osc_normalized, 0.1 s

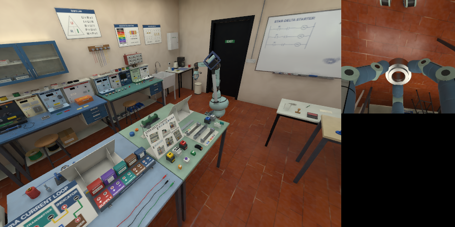R 333 4 1147, 1 0 -100, 50 87 0, 33, tips 0 -24 146, 21 12 145, -22 12 146. Base. Camera -567 2298 1894, 47 -71 -52, -85 -52 -7

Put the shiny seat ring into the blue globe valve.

[0.000, 0.000, 0.000, 0.000, 0.000, 0.000, 0.75, 0.000, 0.000, 0.000, 0.000, 0.000, 0.000, 0.000, 0.000, 0.000, 0.127, -0.002, 0.030]
